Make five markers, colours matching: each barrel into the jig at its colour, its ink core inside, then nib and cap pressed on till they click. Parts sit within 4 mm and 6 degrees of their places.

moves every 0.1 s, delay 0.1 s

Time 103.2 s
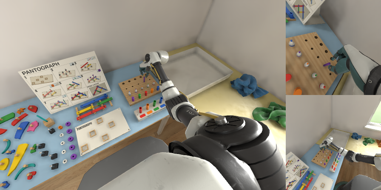C555 R506649402500600500421500561009t515530625i515564626m506543574r490540566l478539559e542610311 E471554

R499509499t500507500i501494500
R499507499
R500504499t500507500i500493500
Rt500506500i500494500
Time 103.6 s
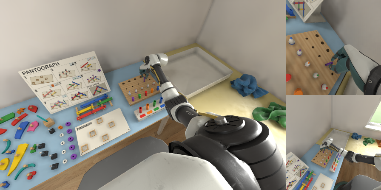C555 R506654402500600500421500561002t515535625i516560626m506543574r490540566l478539559e541610311 E471554

Rt500503499i500497499
Rt501507497i501493497m500500498r500500498l500500499
Rm500500497r500500497l501500497
Rt501509498i501492498m500500497
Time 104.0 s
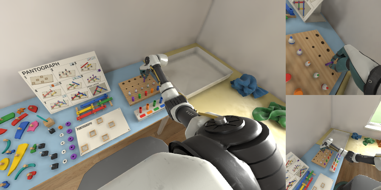C555 R506654402500600500421500561000t515537625i516558626m506543574r490540565l478539559e541610311 E471554

R499497499m500500497r500500497l501501497
R499491498500499500500
R500482498500497500500m500500497r500501497l500501498
R503472496500492500500
